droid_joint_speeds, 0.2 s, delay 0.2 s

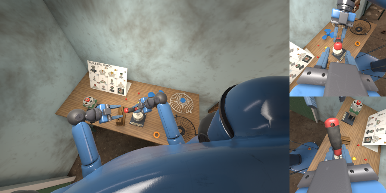R joints 0 -11 127 39 -93 -81, 416 -74 1085, 28 63 -72, 95 -9 30, 26. L joints -3 -4 130 52 -103 -76, 402 28 1160, 13 -78 -61, -95 7 -30, 52. Torso joints 840. Base. Camera 99 -25 1752, 50 -19 -85, -35 -94 0

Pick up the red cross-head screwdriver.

[0.01, -0.01, 0.02, 0.00, 0.00, -0.01, 1.00, -0.01, -0.01, 0.02, -0.01, 0.00, 0.01, 0.45, 0.000, 0.000, 0.000, 0.00]
